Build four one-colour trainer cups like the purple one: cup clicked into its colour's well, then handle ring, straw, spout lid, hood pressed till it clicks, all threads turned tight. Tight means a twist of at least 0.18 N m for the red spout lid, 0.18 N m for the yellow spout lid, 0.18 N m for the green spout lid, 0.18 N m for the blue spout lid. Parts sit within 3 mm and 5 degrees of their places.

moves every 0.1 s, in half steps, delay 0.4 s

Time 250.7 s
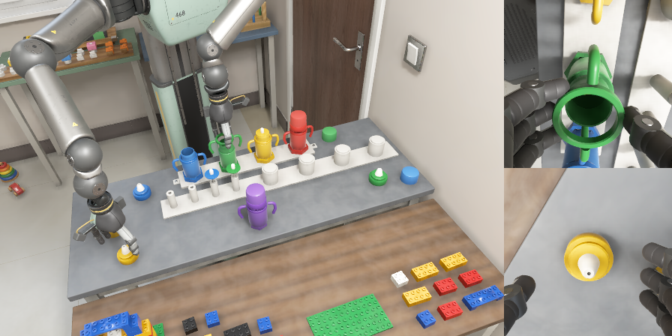C543 R392714412500600499416500554091t500444645i523554646m500553647r477554646e359602467 L462698502500600500531500405053t500537644i523476645m500466646r477473645e509583541

R500542504t500506500i500494500m500494500r500493500 L504512502497502501500
R500554504t500509500i500490500m500491500r500490500 L504522502e510530498
R501550503t500511500i500489500m500489500r500489500 L501528503e513546497
R501538503i500488500m500489500r500489500 L500532504
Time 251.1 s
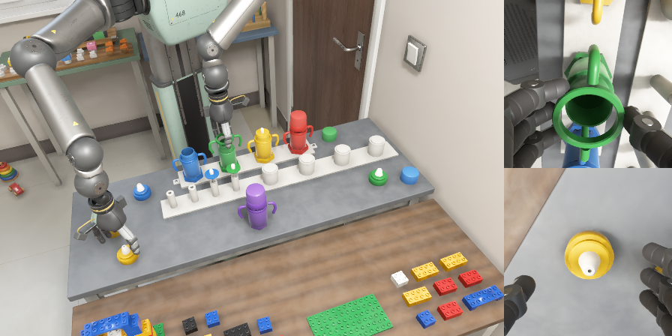C543 R392714412500600499416500554091t500444645i523554646m500553647r477554646e359602467 L462698502500600500531500405053t500537644i523476645m500466646r477473645e509583541

R501520503t500507500i500488500m500488500r500488500 L501528503
Rt500506500i500488500m500488500r500488500 L500520504
Rt500506500i500488500m500488500r500488500 L500512504
Rt500508500i500495500m500495500r500495500 L499506502
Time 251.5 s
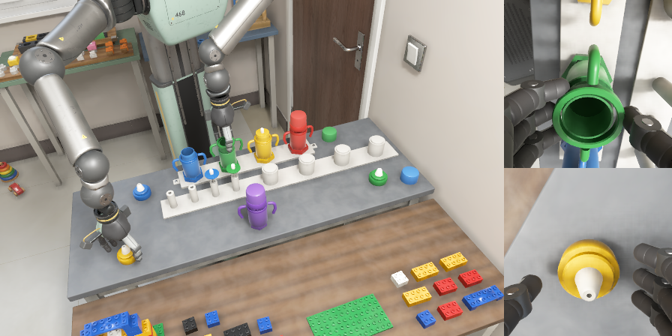C543 R392725412500600500416500554076t500452645i523545646m500545647r477545646e363608466 L463703502500600499530499405053t500537644i523476645m500466646r477473645e510588541

Rt500499500i500495500m500500499r500495500
Rt500518496i500493498m500490497r500493498
Rt500536488i500483495m500478494r500483495 L501500503
Rt500549478i500477492m500471491r500477492 Lt500463487i500516495m500526492r500521493
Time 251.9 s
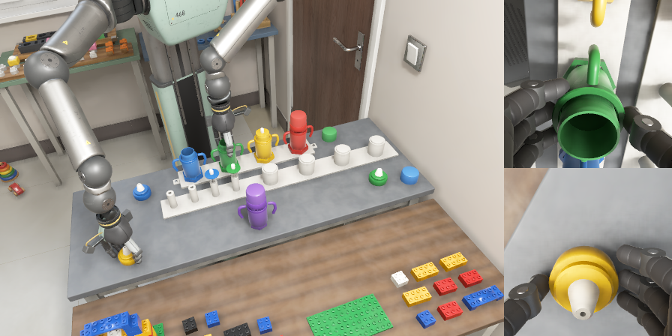C543 R392728412500600499416500554056t500458645i523531646m500532647r477531646e364610466 L463708502500600499530499405053t500537644i523476645m500466646r477473645e510592540

Rt500546479i500480493m500469490 Lt500487498i500506499m500509499r500507499
Rt500547478i500477492m500465489r500474491 Lt500501500i500500501m500500501r500500501
Rt500546479 Li500499500m500499500r500499500
hold
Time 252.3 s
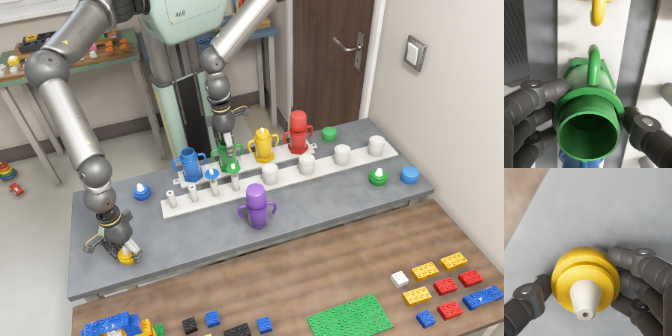C543 R392728412500600499416500554052t500463644i523524645m500533646r477526646e364610466 L463708502500600499530499405053t500537644i523476645m500466646r477473645e510592540

Lt500499500i500499500m500499500r500499500
Lt500502500i500498500m500497500r500498500
L501492503t500506500i500491500m500493500r500491500
L500482504t500511500i500481500m500491500r500484500
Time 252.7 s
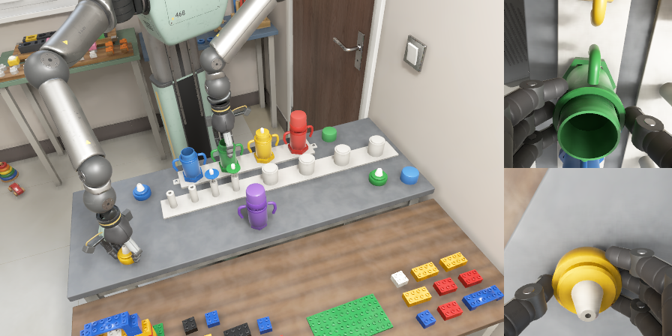C543 R392728412500600499416500554051t500464644i523523645m500533646r477525646e364610466 L463708502500600499530499405057t500539645i523474646m500464647r477471646e510592540

L501462503t500512500i500481500m500489500r500484500
L501444503t500511500i500484500m500490500r500486500
L501438503t500506500m500494500r500492500
L498440504t500502500m500498500
